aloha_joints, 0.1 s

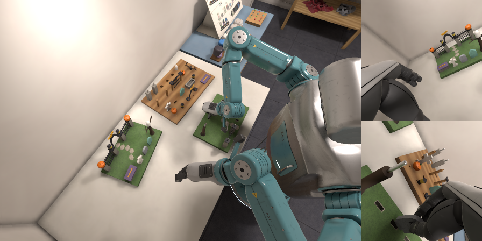R joints 121 32 -120 129 69 -101 119, 440 -224 84, -18 -30 -94, 87 -50 0, 4, tips 16 36 125, 21 56 125, 4 54 126. L joints 136 38 -93 106 86 -85 68, 535 142 323, 0 0 -100, -100 0 0, 96, tips 15 12 123, 21 -106 124, 4 -106 125. Torso joints 205. Base. Camera 576 255 941, 2 -45 -89, -100 0 -2
[2.374, 0.667, -1.630, 1.857, 1.492, -1.490, 1.195, 1.00, 0.015, 0.012, 0.123, 0.021, -0.106, 0.124, 0.004, -0.106, 0.125, 2.106, 0.559, -2.094, 2.245, 1.196, -1.756, 2.072, 0.04, 0.016, 0.036, 0.125, 0.021, 0.056, 0.125, 0.004, 0.054, 0.126, 0.205, 0.000, 0.000, 0.000]

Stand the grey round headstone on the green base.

[2.374, 0.667, -1.630, 1.857, 1.492, -1.490, 1.195, 1.00, 0.015, 0.012, 0.123, 0.021, -0.106, 0.124, 0.004, -0.106, 0.125, 2.108, 0.564, -2.099, 2.248, 1.182, -1.744, 2.041, 0.00, 0.016, 0.049, 0.120, 0.020, 0.049, 0.123, 0.004, 0.048, 0.124, 0.205, 0.000, 0.000, 0.000]
